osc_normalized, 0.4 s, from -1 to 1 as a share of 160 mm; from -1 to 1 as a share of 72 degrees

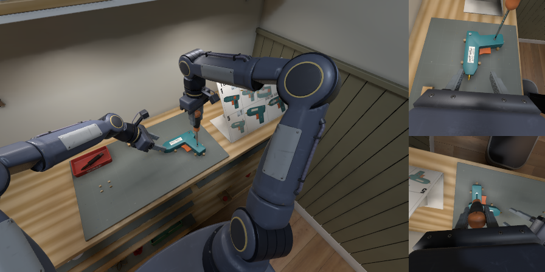R 484 -260 1012, 0 1 -100, -35 94 1, 33. L 533 -106 907, 4 -60 -80, -100 -6 0, 62. Base. Camera 41 -40 1488, 56 -33 -76, -50 -87 0

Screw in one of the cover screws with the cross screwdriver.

[0.000, 0.005, -0.001, 0.001, -0.004, 0.708, 0.99, 0.000, 0.000, 0.000, 0.000, 0.000, 0.000, -0.12, 0.000, 0.000, 0.000]
